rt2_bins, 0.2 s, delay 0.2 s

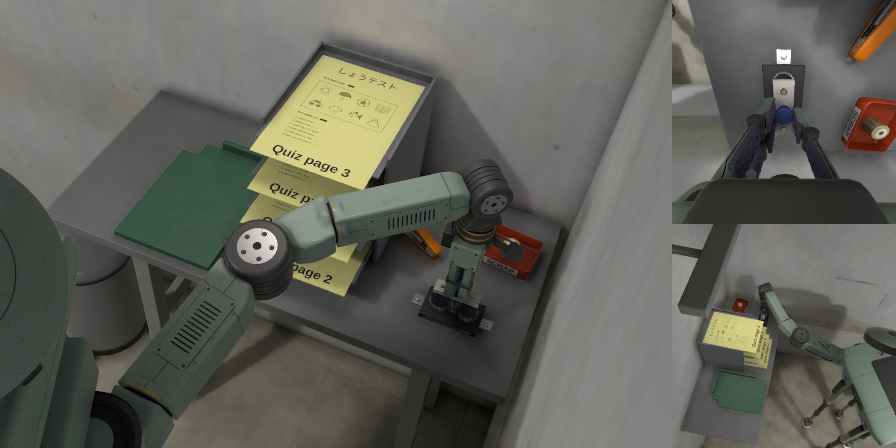R 761 407 889, 1 1 -100, 43 90 1, 21. Base. Camera 461 -417 1982, 6 66 -75, 100 -3 5

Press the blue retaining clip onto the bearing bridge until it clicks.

0 128 128 134 128 128 128 255 128 128 128
